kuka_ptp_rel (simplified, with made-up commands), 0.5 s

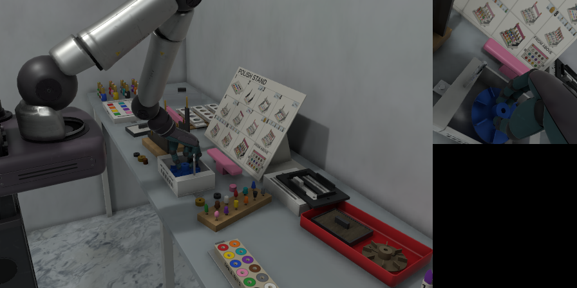R joints 7 58 34 129 42 -54 -34, 425 130 55, 1 -1 -100, 100 -6 1, 18, tips 15 28 124, 24 60 126, 6 62 125, -10 43 56, -22 42 51. Torso joints 749. Base. Camera -23 -860 599, 45 80 -40, 87 -49 1

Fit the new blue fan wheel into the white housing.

PTP_REL {A1 -0.43, A2 2.11, A3 -0.88, A4 -0.81, A5 -1.61, A6 -0.89, A7 0.94}
GRIP(3.4)
